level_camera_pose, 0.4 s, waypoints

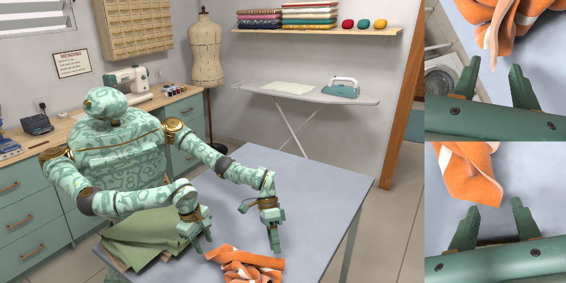R -65 711 710, 25 97 -1, -60 15 -79, 42. L 158 696 671, 10 83 -55, -4 56 83, 38. Base. Camera 1598, -2 43 90, 100 5 0
R484678428525597499440515421042 L539674418510583445496556583038 B500500500

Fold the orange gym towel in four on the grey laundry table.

R486691427525597499440515421042 L541685410511583444496556583038
